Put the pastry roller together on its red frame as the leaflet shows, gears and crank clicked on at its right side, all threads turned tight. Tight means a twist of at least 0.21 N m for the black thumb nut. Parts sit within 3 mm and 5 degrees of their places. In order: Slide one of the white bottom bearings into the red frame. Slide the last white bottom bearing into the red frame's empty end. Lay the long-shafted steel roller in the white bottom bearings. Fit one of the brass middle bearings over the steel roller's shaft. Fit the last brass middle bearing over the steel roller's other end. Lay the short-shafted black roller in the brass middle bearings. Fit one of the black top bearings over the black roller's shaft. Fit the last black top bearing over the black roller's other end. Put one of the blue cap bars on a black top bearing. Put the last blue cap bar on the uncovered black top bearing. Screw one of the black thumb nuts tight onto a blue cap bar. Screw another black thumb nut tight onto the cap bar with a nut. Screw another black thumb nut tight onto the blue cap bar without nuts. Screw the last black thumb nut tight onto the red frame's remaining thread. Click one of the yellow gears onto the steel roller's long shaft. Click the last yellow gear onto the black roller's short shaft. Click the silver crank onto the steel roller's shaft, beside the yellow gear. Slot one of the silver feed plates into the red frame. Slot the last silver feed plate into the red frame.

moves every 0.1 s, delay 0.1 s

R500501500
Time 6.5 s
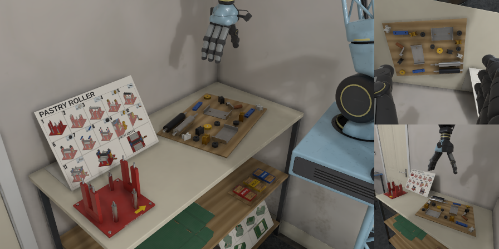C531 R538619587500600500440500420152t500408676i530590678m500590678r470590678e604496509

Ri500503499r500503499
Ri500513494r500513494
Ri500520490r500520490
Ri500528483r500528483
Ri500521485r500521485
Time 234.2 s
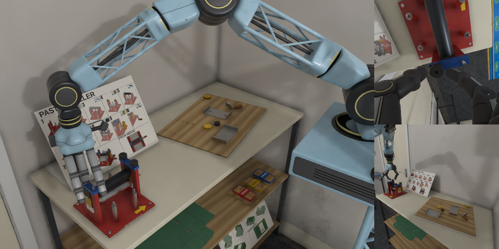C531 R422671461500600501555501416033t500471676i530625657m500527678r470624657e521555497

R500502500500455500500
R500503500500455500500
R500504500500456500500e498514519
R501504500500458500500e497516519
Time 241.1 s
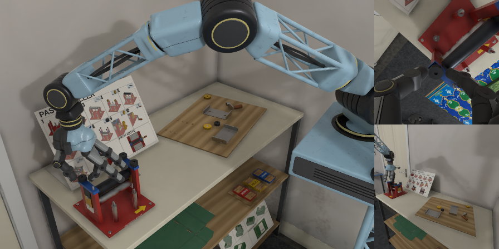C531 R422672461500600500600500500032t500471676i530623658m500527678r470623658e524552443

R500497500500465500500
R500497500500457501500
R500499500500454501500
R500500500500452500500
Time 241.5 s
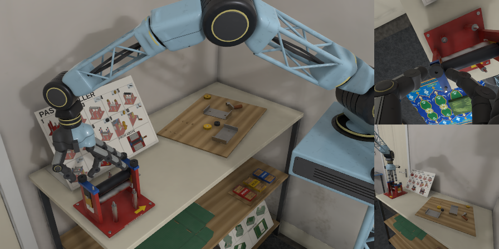C531 R422671461499600500589501545032t500471676i530624658m500527678r470624657e524549448

R500500500500452500500
R500500500499452500500
R501500500499453500500
R501501500500453500500
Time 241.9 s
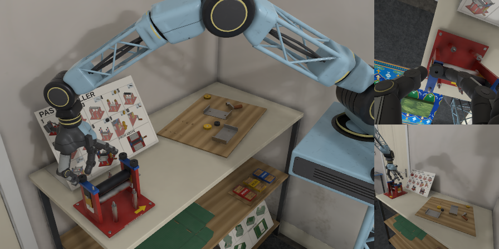C531 R422670461499600500539500592032t500471676i530623658m500527678r470625657e524547456

R500502500500452500500
R500501500499452500500
R500501501499452500500
R501501500500452500500
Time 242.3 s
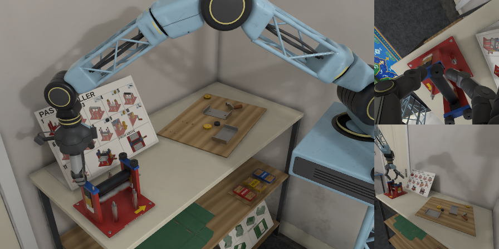C531 R422671461500600500471500596032t500471676i530623658m500527678r470625657e523547464

R501501500500453500500
R500501500500453500500
R500501501499452500500
R501501500499452500500
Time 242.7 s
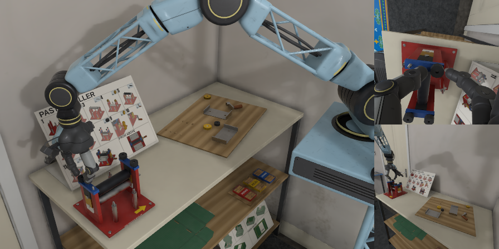C531 R422671461500600500416500554032t500471676i530623658m500527678r470625657e523547471

R500501501500453500500
R500501500500453500500
R500501499500452500500
R501500500500452500500
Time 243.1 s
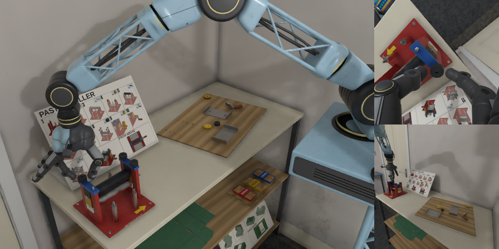C531 R422671461500600500401500487032t500471676i530623658m500527678r470625657e522548478

R501500500500452500500e499504521
R500501501499452500500
R500502501499453500500
R500501501500453500500
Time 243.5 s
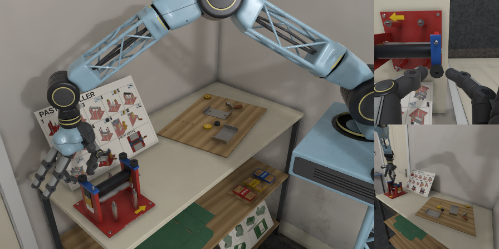C531 R422671461500600500433500426032t500471676i530623658m500527678r470625657e522550487

R500500499500452500500
R500501500500452500500
R500502501500453500500
R501501500500454500500
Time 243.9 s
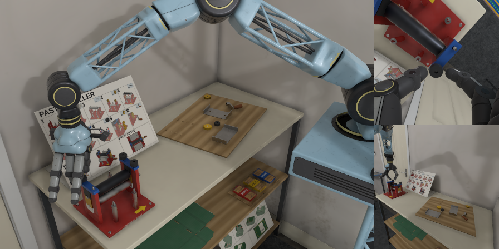C531 R422671461500600501497501400032t500471676i530623658m500527678r470625657e521553493

R501500500500454500500
R500501500500454500500
R500502500500454500500
R500502499500455500500
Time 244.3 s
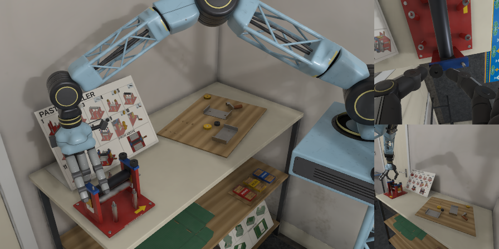C531 R422671461500600501560501420032t500471676i530623658m500527678r470625657e521556499

R500502500500455500500
R500503500499455500500
R500504500499457500500
R500503501500460500500t500502500m500498500e500510514
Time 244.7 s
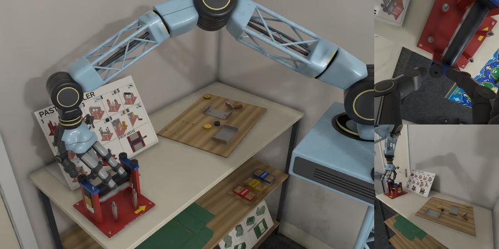C531 R422672461500600500597500475032t500471676i530623658m500527678r470625657e520560505

R501503500500469500500t500506500m500495500
R500503500500479500500m500495500
R500502500500490500500t500506500m500494500
R501501499500497500500t500503499m500497499
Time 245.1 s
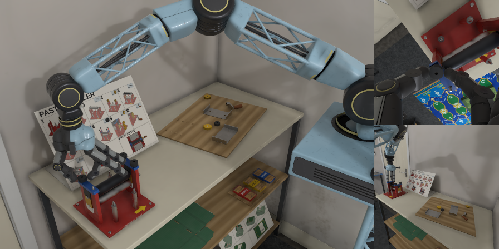C531 R422672461500600500598500521026t500475676i530623658m500523678r470625657e520564509

Rt500510496i500499501m500486495r500496504
Rt500517493i500495504m500476489r500493506
Rt500520492i500491507m500471487r500493506
R501501500500506500500i500492507m500473488r500492506
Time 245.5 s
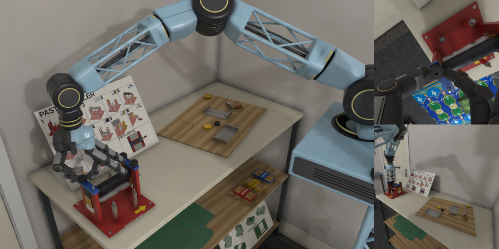C531 R422673461500600500597500524022t500476676i530622660m500522678r470622660e520564509

R501500500500514500500i500492506r500492506
R501500500500527500500i500492505m500474489r500492506
R501501500500538500500t500518493i500492505r500492505
R501500500500544500500i500492505r500492505
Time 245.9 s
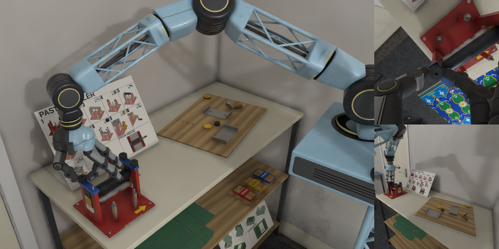C531 R422673461500600500600500504022t500476676i530611668m500521678r470612667e520563508

R501500499500546500500i500492505r500493504
R501500499500547500500i500493504r500492504e501490487
R501500500500547500500
R500500500500547500500r500494503
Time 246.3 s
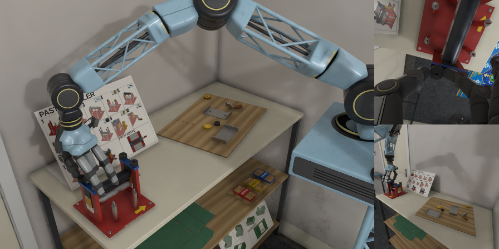C531 R422672461499600501582501442022t500476676i530601674m500521678r470603673e520558502

R500500500500547500500i500498501r500494503
R500500500500546500500
R501500500500546499500
R500500500500547499500
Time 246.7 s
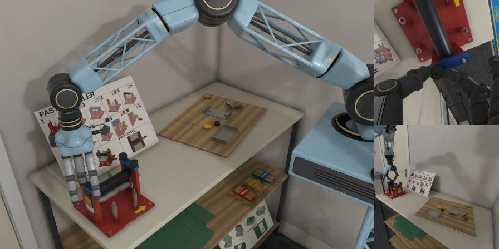C531 R422672461500600500527501404022t500476676i530599675m500522678r470596676e521555496

R500500500500548500500
R500500500500548500500
R501500500500548500500
R500500500501548500500
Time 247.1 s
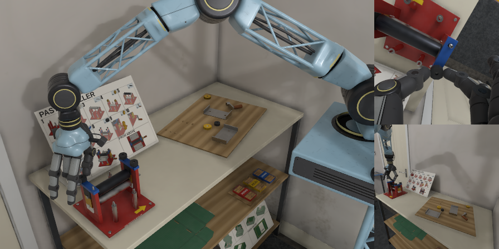C531 R422672461501600500459500409022t500476676i530598675m500521678r470595677e521552489

R500500500501548500500e502494485
R500500500500548500500
R501500500500547500500
R501500500500547500500
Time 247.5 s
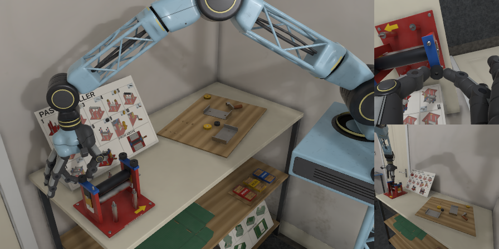C531 R422672461501600500410501457022t500476676i530598675m500521678r470595677e521550483

R501500500500548500500
R501500501500548500500
R500500501501548500500
R501500500501548500500
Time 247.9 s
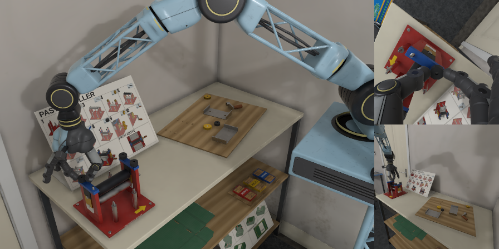C531 R422672461500600499403500525022t500477676i530598675m500522678r470595677e522548475

R501500500500548500500
R501500501500548500500
R501500501500548500500
R501500500500548500500
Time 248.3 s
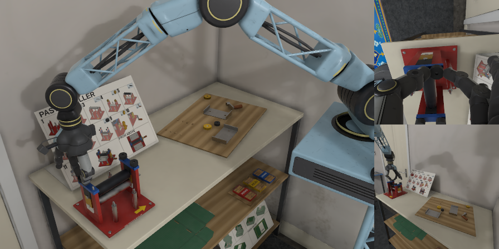C531 R422672461500600499443501582022t500477676i530598675m500522678r470595677e523547468

R501500500500548500500
R501500500500548499500
R501500500501548499500
R501500500501548500500
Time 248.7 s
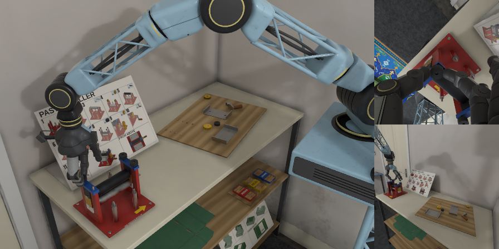C531 R422672461500600499510501600022t500477676i530598675m500522678r470595677e523548460

R501500500501548500500
R501500501500547500500
R500500501500547500500
R501500500501546500500
